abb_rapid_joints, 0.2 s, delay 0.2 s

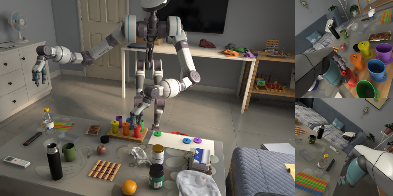R joints 19 51 47 89 60 -73 -16, 518 -852 355, 7 -1 -100, 96 -25 7, 27, tips 21 25 153, 22 90 154, 9 54 93. L joints 73 16 -62 85 38 -56 8, 735 -135 129, 0 0 -100, -66 75 0, 22, tips 22 -36 153, 30 -79 154, 6 -80 154. Torso joints 347. Camera 2145 -167 967, -91 7 -41, 6 100 3
T_ROB_R: MoveAbsJ [19.3,51.0,47.4,88.5,59.6,-72.8,-16.1], vmax, fine, tool0;
T_ROB_R: g_MoveTo 26.6;
T_ROB_R: Set_thumb [21.3,25.4,153.3];
T_ROB_R: Set_index [22.0,90.4,154.5];
T_ROB_R: Set_middle [8.7,54.3,92.8];
T_ROB_L: MoveAbsJ [73.5,16.2,-62.1,84.8,38.2,-56.3,7.6], vmax, fine, tool0;
T_ROB_L: g_MoveTo 22.4;
T_ROB_L: Set_thumb [21.7,-36.3,153.1];
T_ROB_L: Set_index [29.9,-78.6,154.2];
T_ROB_L: Set_middle [6.1,-79.7,154.4];
Set_torso [346.6];

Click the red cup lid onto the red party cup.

T_ROB_R: MoveAbsJ [19.2,51.0,47.5,88.7,59.6,-72.9,-16.1], vmax, fine, tool0;
T_ROB_R: Set_thumb [21.5,25.7,153.0];
T_ROB_R: Set_index [21.8,90.0,154.4];
T_ROB_R: Set_middle [8.6,53.6,92.4];
T_ROB_L: MoveAbsJ [72.7,18.6,-60.4,90.4,35.6,-59.5,11.8], vmax, fine, tool0;
T_ROB_L: g_MoveTo 35.8;
T_ROB_L: Set_thumb [20.7,-29.5,153.7];
T_ROB_L: Set_index [29.9,-89.7,155.2];
T_ROB_L: Set_middle [6.1,-87.5,154.5];
